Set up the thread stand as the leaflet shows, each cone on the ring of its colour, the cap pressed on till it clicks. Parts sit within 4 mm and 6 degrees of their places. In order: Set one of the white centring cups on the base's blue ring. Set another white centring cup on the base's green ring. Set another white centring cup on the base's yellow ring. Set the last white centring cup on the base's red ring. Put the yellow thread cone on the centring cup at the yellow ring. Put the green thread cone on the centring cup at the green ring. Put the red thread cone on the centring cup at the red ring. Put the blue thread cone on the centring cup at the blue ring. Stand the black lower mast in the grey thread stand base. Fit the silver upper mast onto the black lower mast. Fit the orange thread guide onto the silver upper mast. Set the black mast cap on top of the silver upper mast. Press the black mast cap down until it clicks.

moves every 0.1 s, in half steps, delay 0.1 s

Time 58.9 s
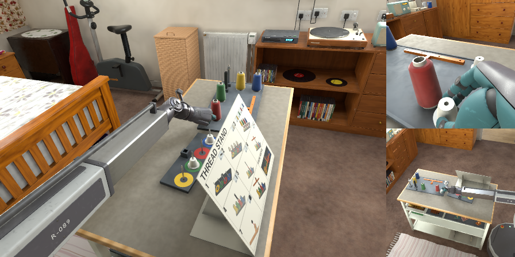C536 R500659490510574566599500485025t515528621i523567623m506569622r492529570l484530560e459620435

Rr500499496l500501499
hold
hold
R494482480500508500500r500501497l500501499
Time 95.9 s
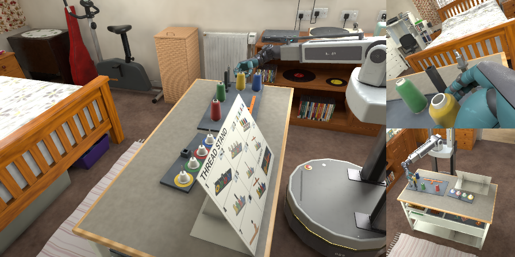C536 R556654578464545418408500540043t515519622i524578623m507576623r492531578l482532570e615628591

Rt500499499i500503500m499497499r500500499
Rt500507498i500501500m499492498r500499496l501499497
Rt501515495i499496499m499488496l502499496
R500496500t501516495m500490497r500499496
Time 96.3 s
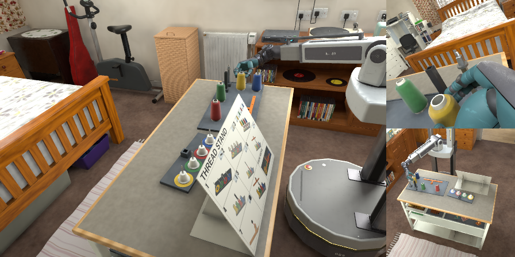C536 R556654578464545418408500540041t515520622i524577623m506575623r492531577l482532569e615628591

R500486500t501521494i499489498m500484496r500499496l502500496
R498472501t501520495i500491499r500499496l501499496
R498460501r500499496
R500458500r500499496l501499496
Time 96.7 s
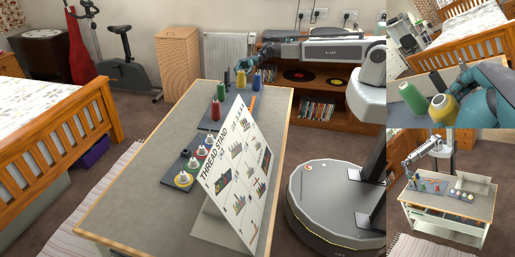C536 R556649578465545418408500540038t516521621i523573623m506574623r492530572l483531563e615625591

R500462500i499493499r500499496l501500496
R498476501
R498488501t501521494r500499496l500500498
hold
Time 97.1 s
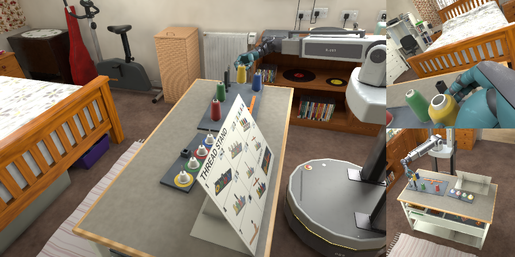C536 R556642578465545418408500540038t515521622i523573623m506573623r492528569l484530559e616619591

Rr500500496l500501498
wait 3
R498502501r500501498
hold
hold
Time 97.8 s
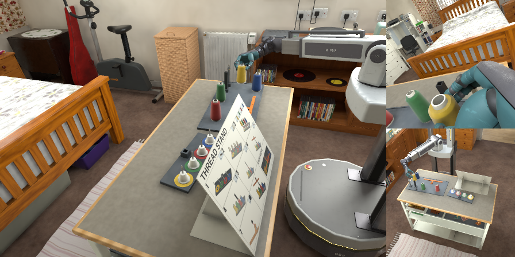C536 R556642578464545418408500540038t515521622i523573623m506573623r492528565l483531556e616619591

hold
R489480482500498500500
R478458465500496500500
R470440450500492500500
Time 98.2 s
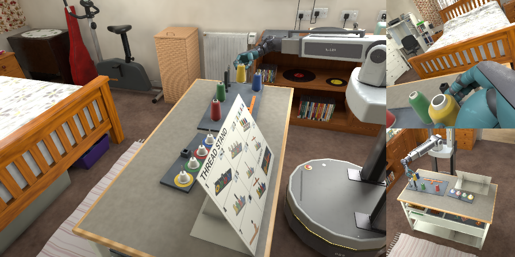C536 R554640575465545418408500539038t515521622i523573623m506573623r492529564l483531556e615618589

R464428443500490500500
R457426435500490500500
R456434429500490500500
R452446422500490500500
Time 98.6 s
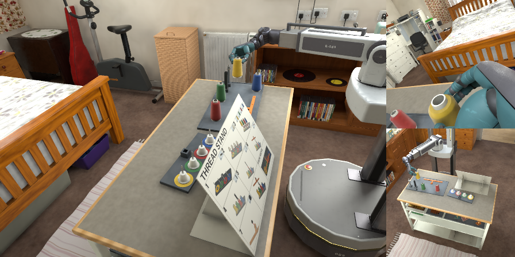C536 R546623560472546416405500531038t515521622i523573623m506573623r492529564l483531556e605602578

R448458415500490500500
R445474411501490502500
R445486411501492502500
R444494408498492501500
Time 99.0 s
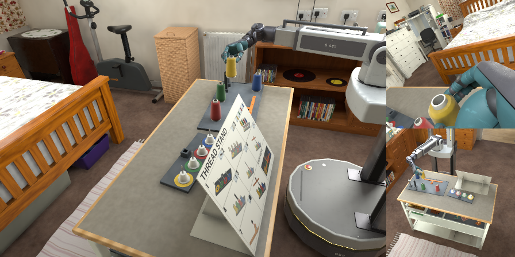C536 R534617540479547414403500524038t515521622i523573623m506573623r492529564l483531556e593597565

R442500408498490501500
R442502408500490500500
R442502410500492500500
R444500409501492502500
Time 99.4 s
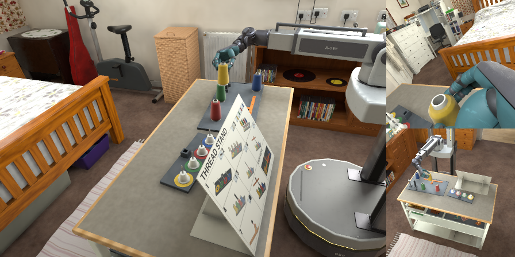C536 R522617520485547413401500517038t515521622i523573623m506573623r492529564l483531556e580597550

R444500409501492502500
R442502408500492500500
R442502408500490500500
R442500408500490500500
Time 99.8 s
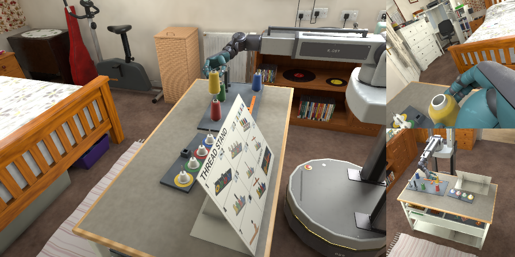C536 R510617499492548413400499509038t515521622i523573623m506573623r492529564l483531556e566596536

R442500410500492500500
R444502409500492500500
R444502409501492502500
R442502408501490502500
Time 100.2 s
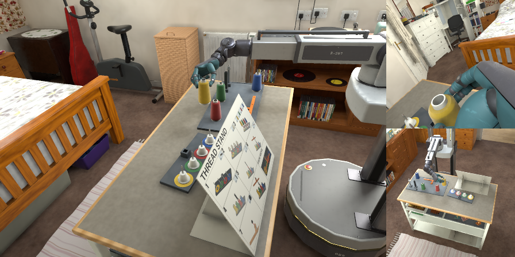C536 R500617481497548412400499503038t515521622i523573623m506573623r492529564l483531556e556596524

R442504410500492500500
R442512410500492500500
R443520412500490500500
R443530414500490500500
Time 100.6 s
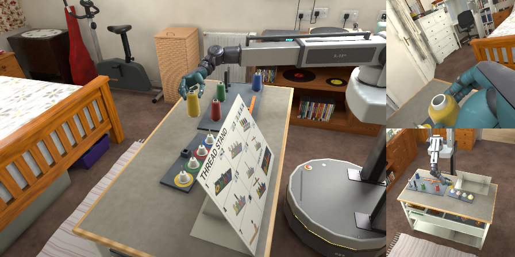C536 R488618460504549413400499495038t515521622i523573623m506573623r492529564l483531556e541597509

R446536417501492502500
R451542426501492502500
R458542437500494500500
R469534455500496500500
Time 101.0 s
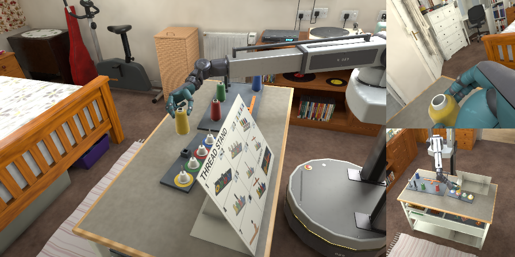C536 R476627441510549413401499488038t515521622i523573623m506573623r492529564l483531556e523605492

R479522470
R490510486500498500500
hold
hold
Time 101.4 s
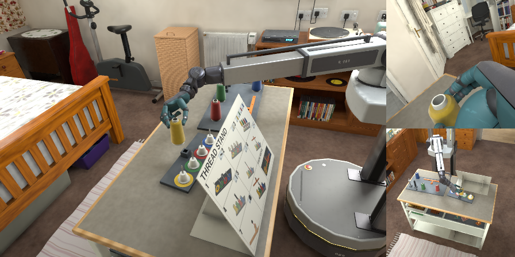C536 R474631436512549414401499486038t515521622i523573623m506573623r492529564l483531556e520607488

hold
hold
R499498504
hold
R501496504
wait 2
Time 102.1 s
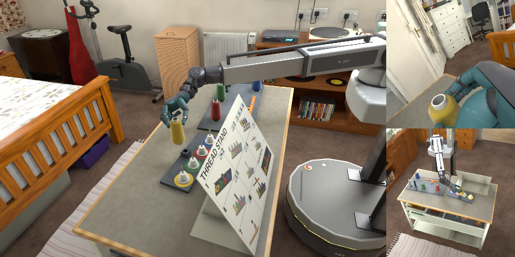C536 R474630437512549414401499486038t515521622i523573623m506573623r492529564l483531556e520607488

hold
R502500483
R505502464
R508502452501498502500
R507500450
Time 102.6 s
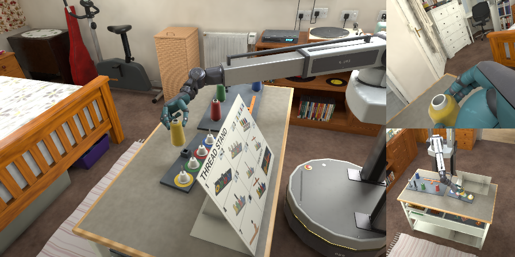C536 R474631433512549414401499486038t515521622i523573623m506573623r492529564l483531556e520608485

R506500453500498500500
R508502452
R508502452500498500500
R507500450
